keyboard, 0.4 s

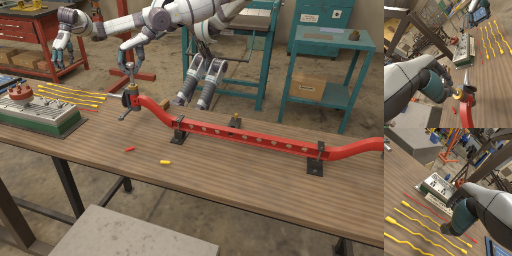R -692 555 1404, -7 100 2, -29 0 -96, 55, tips 21 21 153, 30 96 155, 6 96 154. L -270 474 1114, -9 98 -16, 98 11 15, 6, tips 22 -43 151, 33 -67 153, 5 -71 155. Base. Camera 1578, 0 58 82, 100 1 0

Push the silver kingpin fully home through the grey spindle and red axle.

L> f25 s1 x5
